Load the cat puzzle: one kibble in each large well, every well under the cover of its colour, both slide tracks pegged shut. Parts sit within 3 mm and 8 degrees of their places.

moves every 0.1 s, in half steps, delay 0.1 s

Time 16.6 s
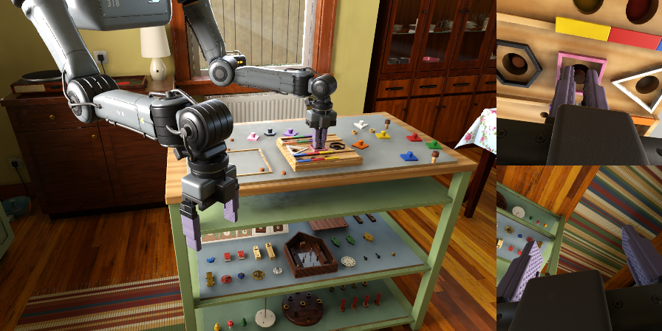C527 R485600381500600500441500419094e415550438 L563623532500600501402500481013e478560561

hold
L500500500
hold
hold
hold
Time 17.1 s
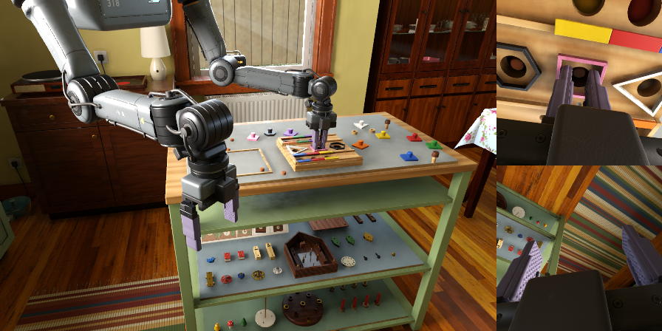C527 R485600381500600500441500419094e415550438 L563624532500600501402500481017e479560561

hold
hold
L494478500
L482456502500500500508
L451458505
L420470508
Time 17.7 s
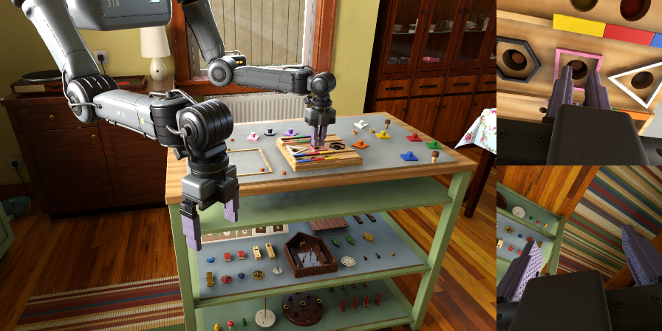C527 R485600381500600500441500419094e415550438 L561619532500600500402500481017e476561560

L398486511
L395496512
L395500512
L396502510
L396502510
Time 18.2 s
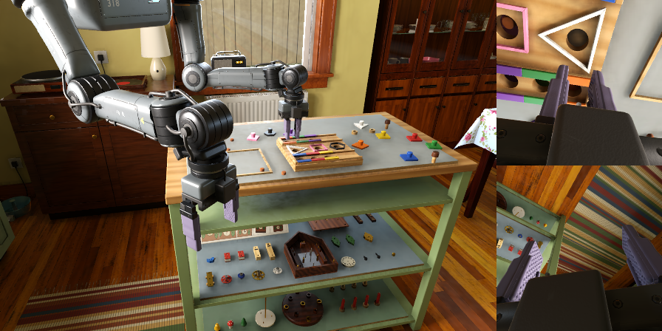C527 R485600381500600500441500419094e415550438 L536615535500600501402501481025e451565564

L396502510
L396500510
L398500511
L398502511
L398502511
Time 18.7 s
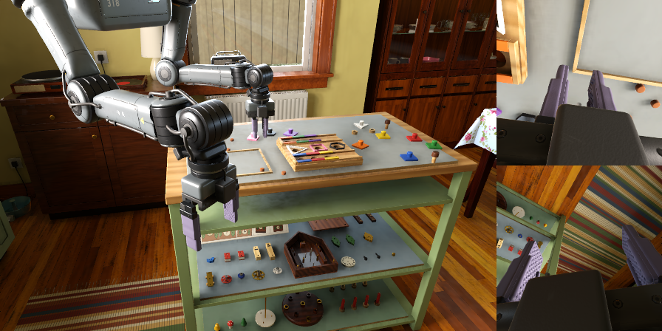C527 R485600381500600500441500419094e415550438 L507615537500600501402500481025e425562574

L400506511
L408512510
L435520508
L463524503
L485516499
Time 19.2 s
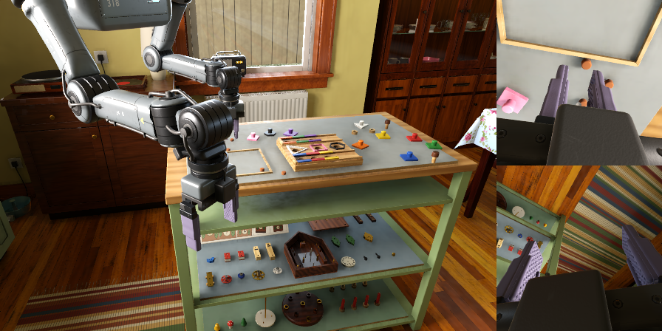C527 R484600381500600500441500419094e415550438 L482617540500600501402500481025e412553594

hold
R500500500 L500500500
hold
L500502500
L501514498
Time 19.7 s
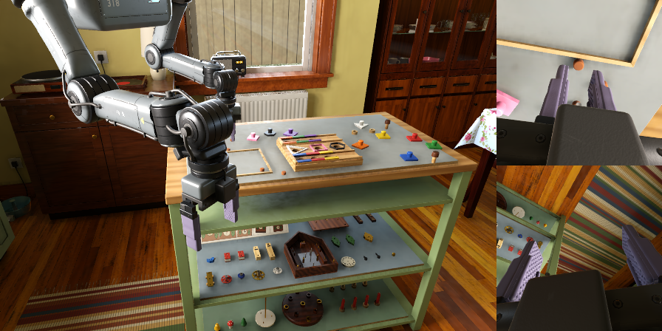C527 R485600381500600500441500419094e415550438 L481619540500600501402500481025e412552596

L501528498
L502534501498498499500
L500534500
L500526500500500500500
L500518500
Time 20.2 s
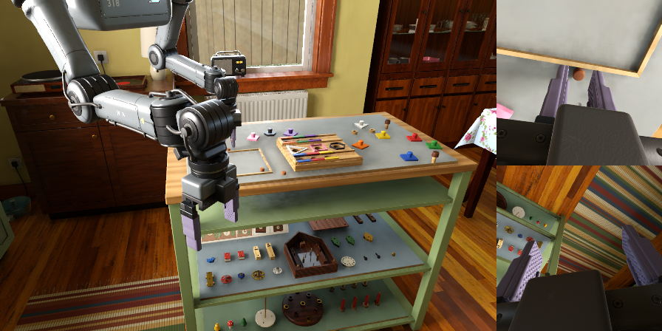C527 R485600381500600500441500419094e415550438 L481626540500600500402500480025e416552599

hold
L500502500
hold
L500500500500500500487
hold
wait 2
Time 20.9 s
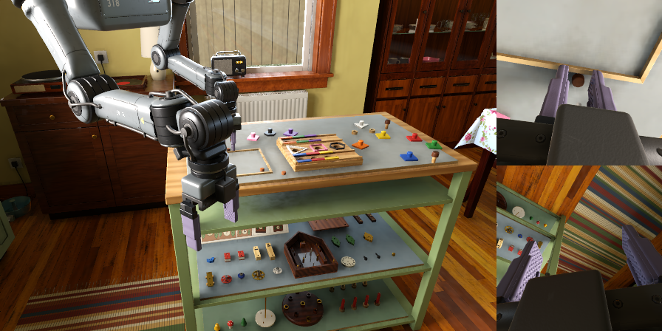C527 R485600381500600500441500419094e415550438 L481629540500600500402500480025e417553600

hold
hold
L500500500500500500497
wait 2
L502476501500498500496
L507452498500496500508
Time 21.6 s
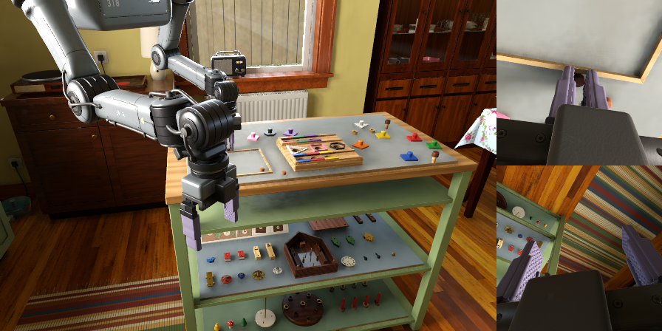C527 R485600381500600500441500419094e415550438 L481629540500600500402500480013e417553600

L526438493500488500500
L554438488500482500500
L579454483500478500500
L593476480502478501500
L598490479502478501500
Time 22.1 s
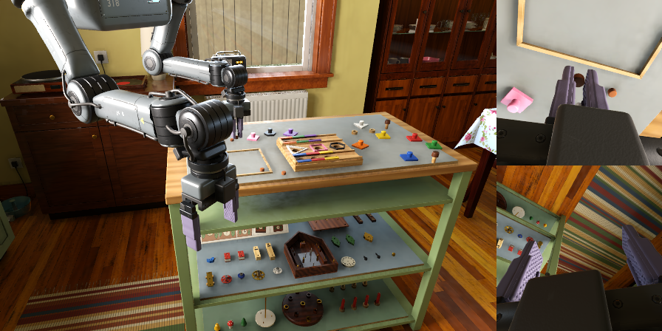C527 R485600381500600500441500419094e415550438 L491614537500600499405500468013e414557584

L600498478500478500500
L600500478501480498500
L600500478501480498500
L600500480501478498500
L598502479500478500500
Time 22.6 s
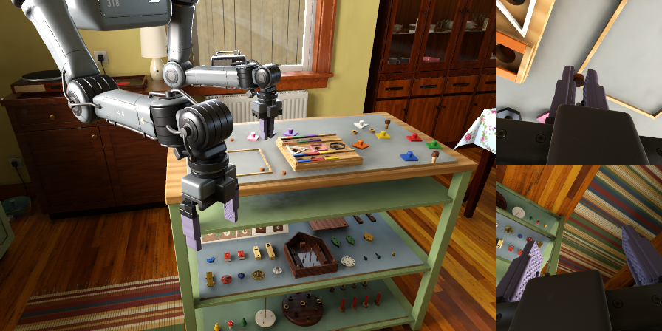C527 R485600381500600500441500419094e415550438 L519613532500600500413500450013e437565570

L595506480500480500500
L586514481498482499500
L558522488499486497500
L528526494501492498500
L507520498501496498500
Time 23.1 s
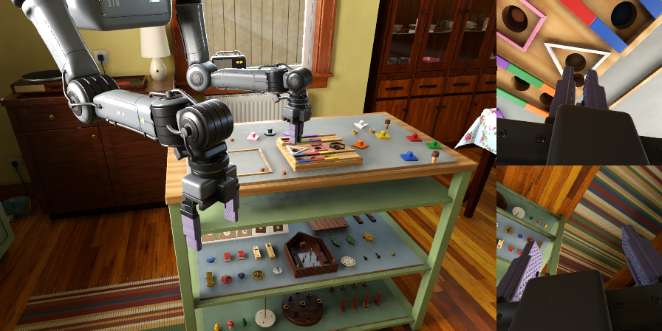C527 R485600381500600500441500419094e415550438 L542616526499600500424499435013e459565562

hold
hold
hold
L500512500
L500522500
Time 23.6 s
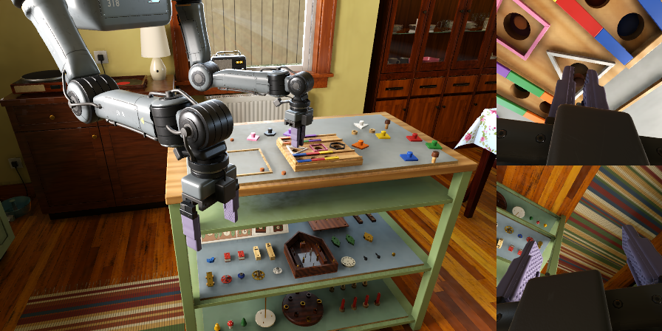C527 R485600381500600500441500419094e415550438 L543619526500600500425500434013e460565563

L499524502
L500518500500500500510
L500510500
hold
hold
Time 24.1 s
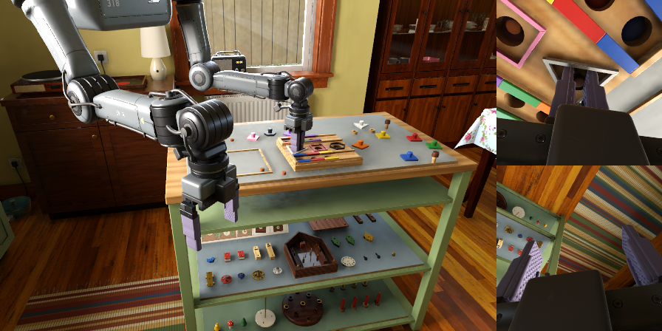C527 R485600381500600500441500419094e415550438 L543624526500600500425500434013e460565563

L500500500500500500503
L500500500500500500497
hold
hold
hold
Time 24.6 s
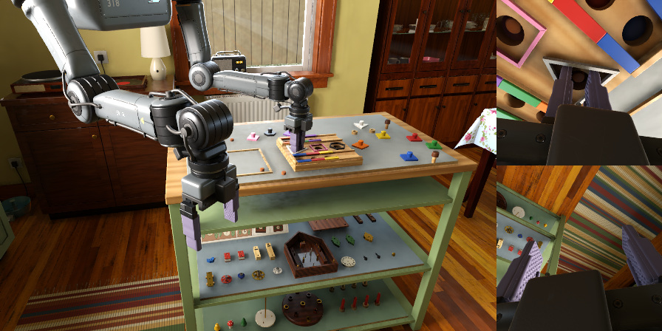C527 R485600381500600500441500419094e415550438 L543624526500600500425500434014e460565563

hold
L500478496500502500500
L494458487500506500512
L481458459500512500500
L467470430499516502500
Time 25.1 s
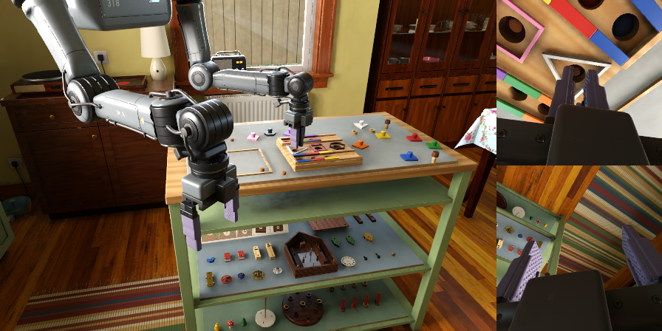C527 R485600381500600500441500419094e415550438 L542618524500600500423500436014e460565563

L460482412499518502500
L461494410500520500500
L462506415500518500500
L464514420500518500500
L474518443500514500500
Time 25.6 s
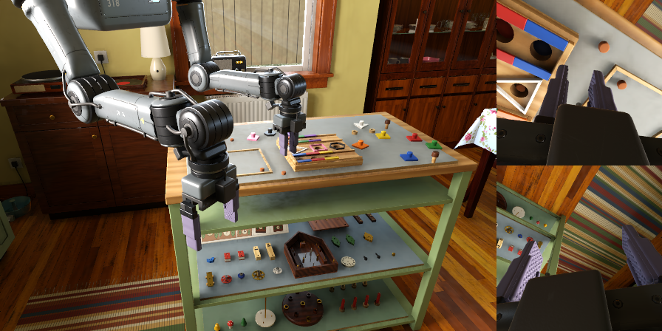C527 R485600381500600500441500419094e415550438 L531616501500600500413500450026e461564558

L486522469500508500500
L493514489
L498504495
hold
hold
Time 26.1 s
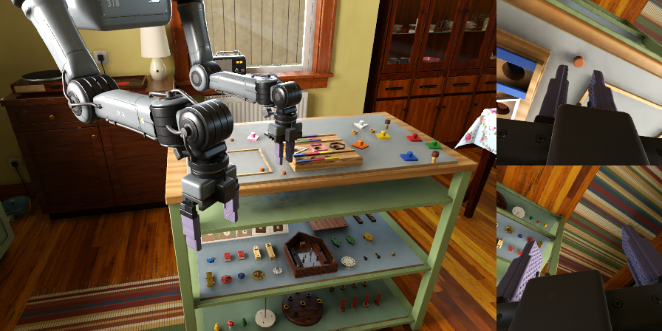C527 R485600381500600500441500419094e415550438 L528619495500600500411500455026e462564556

L501514503
L502528501
L502534501
L502534501
L500528500
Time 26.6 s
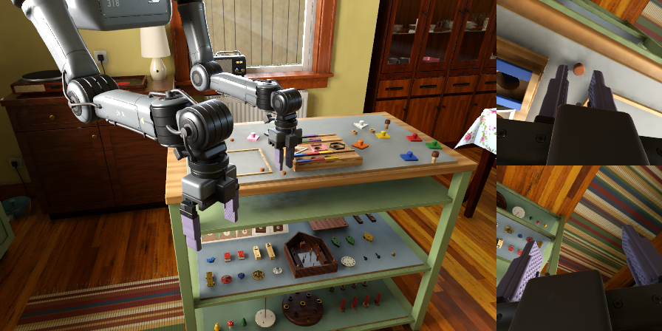C527 R485600381500600500441500419094e415550438 L529625495500600500411500455026e463564556

L500518500
L500508500
hold
L500502500500502500486
hold
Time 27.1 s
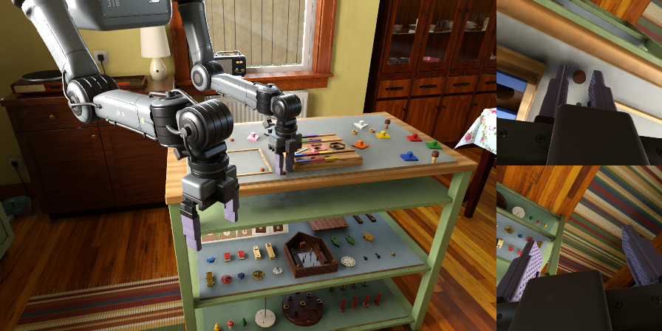C527 R485600381500600500441500419094e415550438 L529629495500600500411500455026e464564556

L500500500
hold
hold
hold
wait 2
L500474500
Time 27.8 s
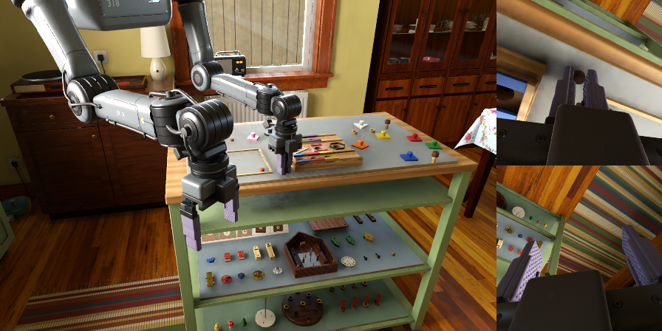C527 R485600381500600500441500419094e415550438 L529629495500600500410500456013e464564556

L504446501
L522434510500504500500
L545436521500510500500
L573456532500514500500
L591482541499516502500
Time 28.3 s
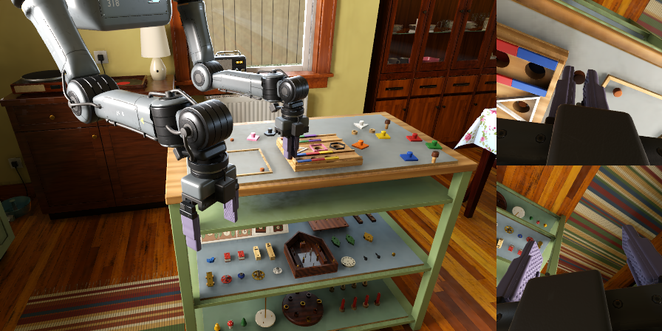C527 R485600381500600500441500419094e415550438 L536615498500600500408500460013e464563555

L598496546500518500500
L597500543500518500500
L595506542500516500500
L588512540501516498500
L560522529501512498500
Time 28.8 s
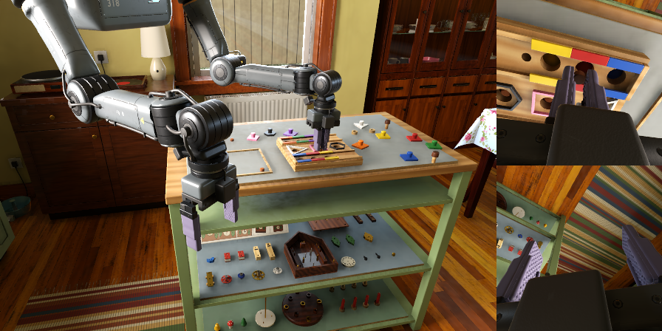C527 R485600381500600500441500419094e415550438 L562615510499600500403499476013e481558551

L530528516500506500500
L509520505
L502506501
hold
L500500500
L500502500
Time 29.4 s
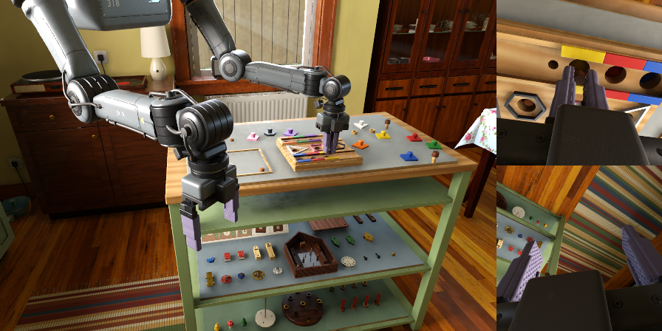C527 R485600381500600500441500419094e415550438 L568619513499600500402499480013e489554552

L500512500
L500522500
L500522500
L500518500500500500504
hold
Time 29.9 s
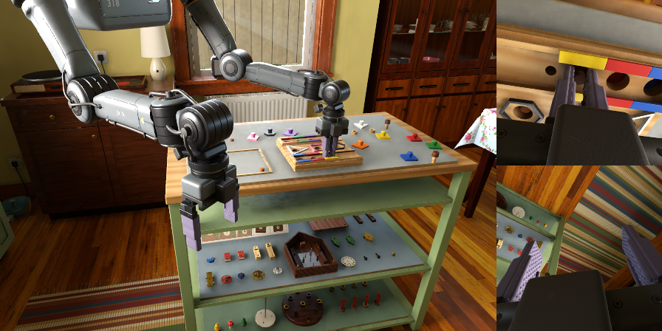C527 R485600381500600500441500419094e415550438 L568623513499600500402499480013e490554553

hold
L500500500
hold
hold
hold
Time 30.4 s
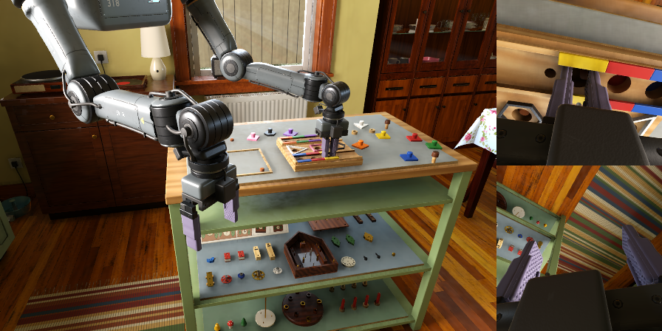C527 R485600381500600500441500419094e415550438 L568624513499600500402499480017e490554553

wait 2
L496478499
L486456497500500500508
L455458489
L421472483500502500500
L401486480
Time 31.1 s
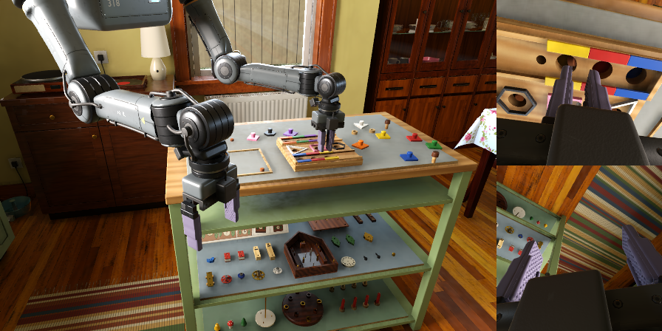C527 R485600381500600500441500419094e415550438 L562616511500600500402500480017e484556553

L399494479
L399500479
L399502479
L399502479
L401502480
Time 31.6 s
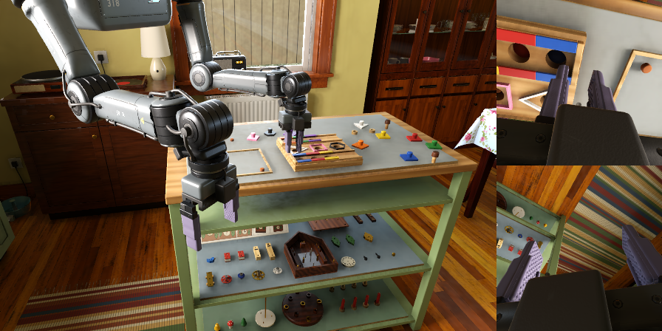C527 R485600381500600500441500419094e415550438 L534615506500600500402500480025e463564556

L403506480
L413514482
L438520487
L464522493
L486514497
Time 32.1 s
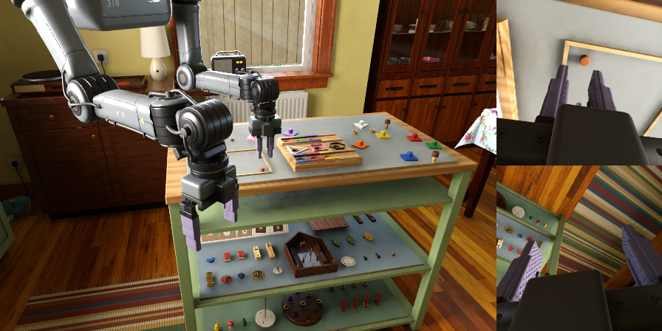C527 R485600381500600500441500419094e415550438 L512618501500600500402500481025e449565564

L496506499
hold
hold
L501514498
L501528498
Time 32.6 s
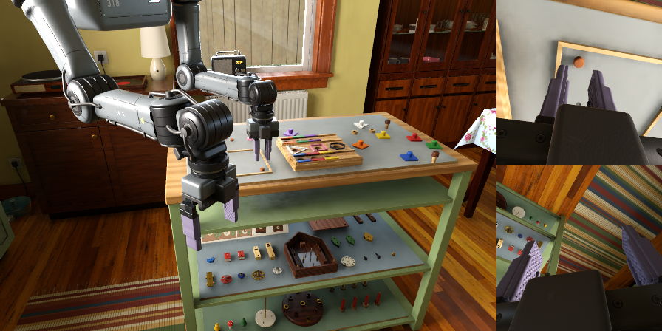C527 R485600381500600500441500419094e415550438 L511620501500600500402500481025e448566565

L500534500
L499532502
L501526503
L502518501
L501510498
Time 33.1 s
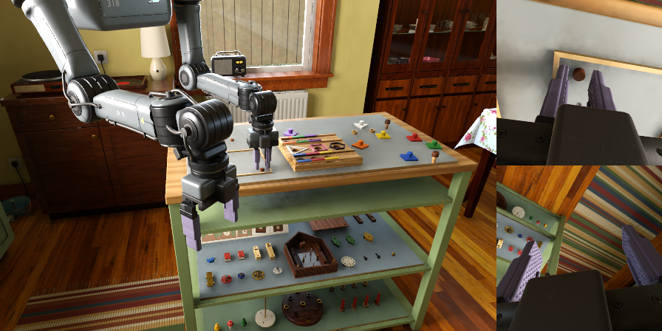C527 R485600381500600500441500419094e415550438 L511628501500600500402500481025e450566566

hold
hold
L499500502500500500487
hold
L500500500
hold
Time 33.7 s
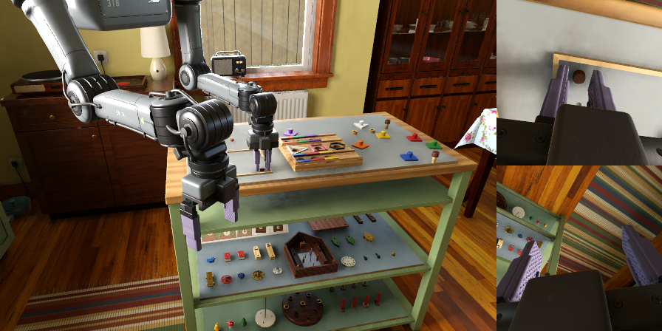C527 R485600381500600500441500419094e415550438 L511629501500600500402500481025e451566567

hold
hold
L500500500500500500497
hold
hold
L502474501500500500496
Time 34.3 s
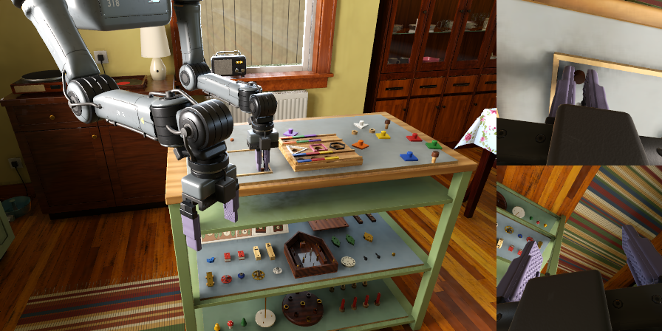C527 R485600381500600500441500419094e415550438 L511629501500600500402500481013e451566567

L508446501500500500508
L534434506
L565438514
L589456519
L601480521
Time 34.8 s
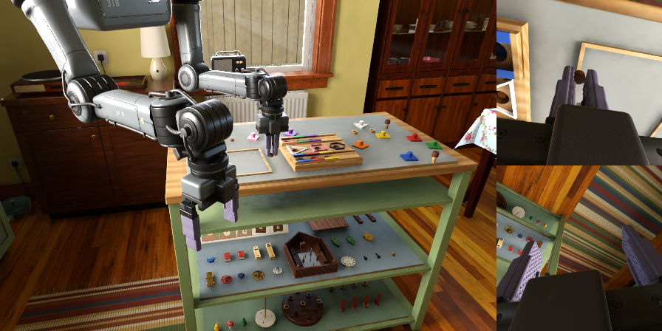C527 R485600381500600500441500419094e415550438 L521615503500600500402500481013e451565561

L605494522
L607500523
L603506522
L595512521
L565522516
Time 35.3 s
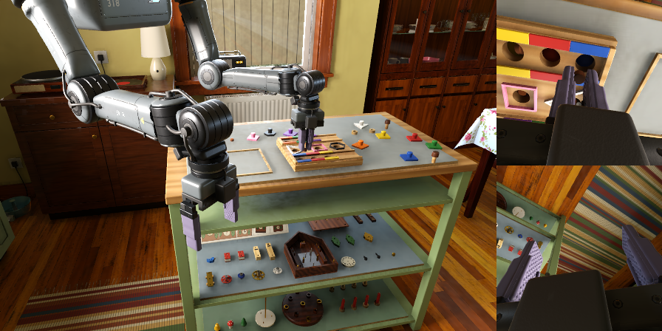C527 R485600381500600500441500419094e415550438 L549614509499600500402499481013e470562553

L535528509
L512520502
L502508501
L500500500
hold
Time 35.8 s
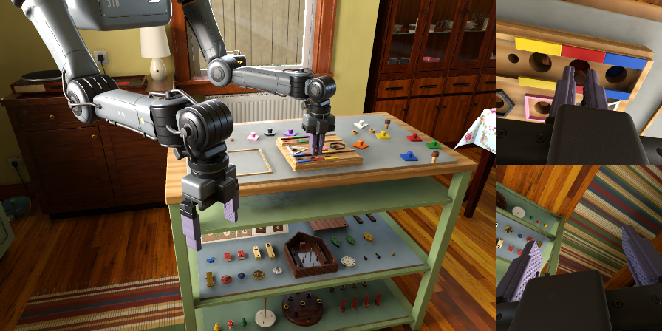C527 R485600381500600500441500419094e415550438 L557619510500600500402500481013e478559554

L500502500
L500512500
L500522500
L498522499
L498518499500498500510
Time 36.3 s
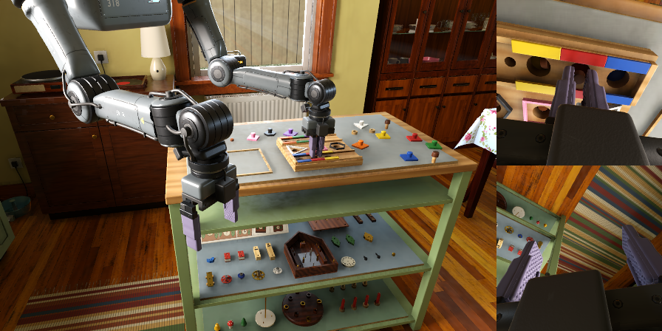C527 R485600381500600500441500419094e415550438 L557622510500600500402500481013e479559554

L500510500500498500504
L500504500
hold
hold
hold
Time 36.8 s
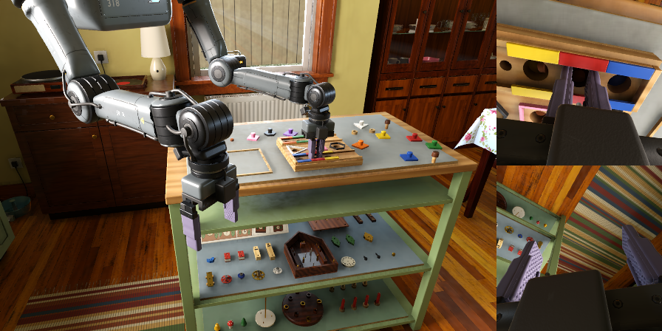C527 R485600381500600500441500419094e415550438 L556624510500600500402500480017e479559555

hold
hold
L494476498
L484456496500500500509
L454458487
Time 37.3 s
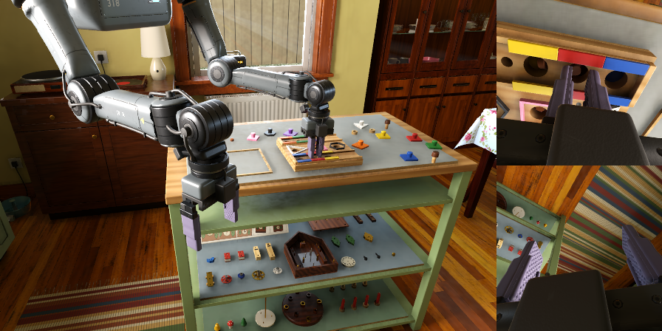C527 R485600381500600500441500419094e415550438 L556620510500600500402500480017e478559554

L418472480
L398486474
L397494474
L399498473
L399500473
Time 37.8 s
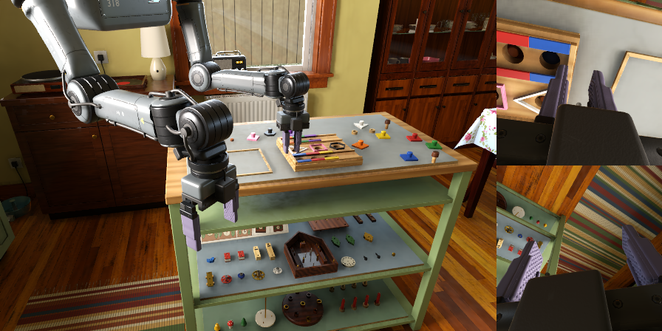C527 R485600381500600500441500419094e415550438 L532615504500600500402500480026e462564556

L398502474
L398502474
L398502474
L401500473
L401500473
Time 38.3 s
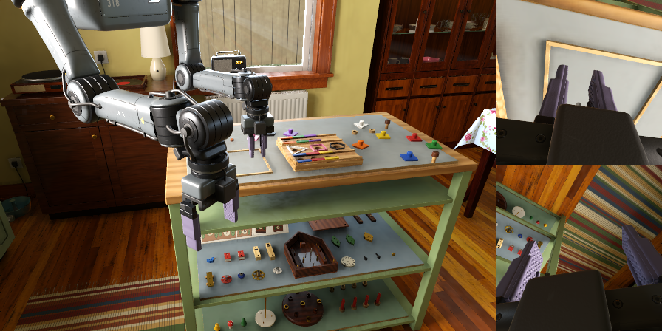C527 R485600381500600500441500419094e415550438 L504615497500600500402500480026e447565564

L399500473
L398502474500502500500
L398502474
L403506474
L411512475
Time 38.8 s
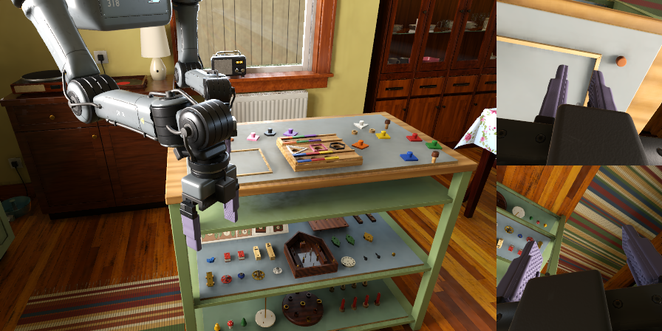C527 R485600381500600500441500419094e415550438 L476615490501600500402501480026e444565573

L438518483
L463522490
L484516496
hold
hold
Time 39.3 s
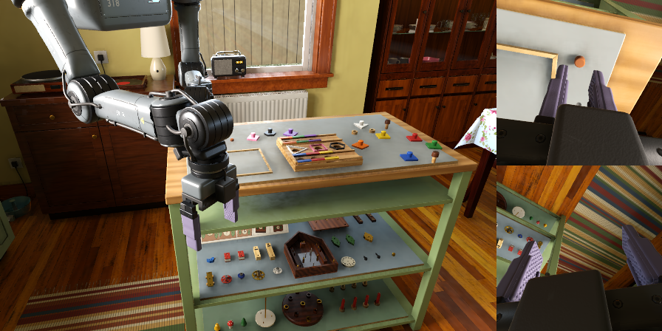C527 R485600381500600500441500419094e415550438 L464619486500600500402500480026e446565575

hold
L501514498
L501528498
L500534500
L500534500
